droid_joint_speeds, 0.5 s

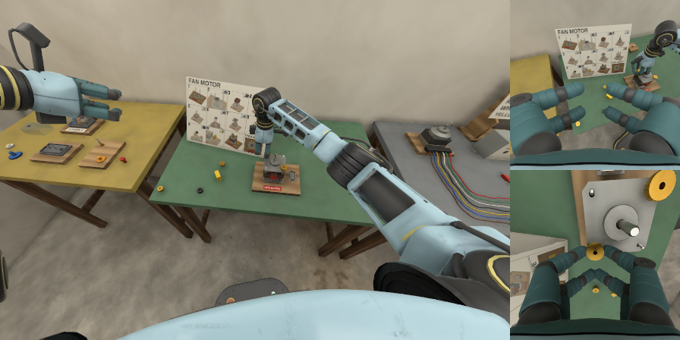R joints 65 14 -56 57 -125 97 52, 591 -126 941, 0 1 -100, -95 32 0, 18, tips 18 -17 130, 19 18 131, -19 5 126, -19 -5 126. L joints 43 48 -5 120 -107 88 -85, 523 225 1237, 67 -47 -57, -58 -82 0, 24, tips 19 20 109, 19 -20 109, -19 -20 109, -19 20 109. Torso joints 751. Base. Camera 128 -12 1443, 60 -11 -79, -17 -99 0

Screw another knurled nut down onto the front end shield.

[-0.06, -0.05, 0.25, -0.10, -0.23, 0.06, 2.04, 0.96, 0.000, -0.015, 0.011, 0.000, 0.023, 0.017, 0.000, 0.025, 0.020, 0.000, -0.026, 0.020, 0.00, 0.00, 0.00, 0.00, 0.00, 0.00, 0.00, 0.79, 0.000, 0.000, 0.000, 0.000, 0.000, 0.000, 0.000, 0.000, 0.000, 0.000, 0.000, 0.000, 0.000, 0.000, 0.000, 0.000]
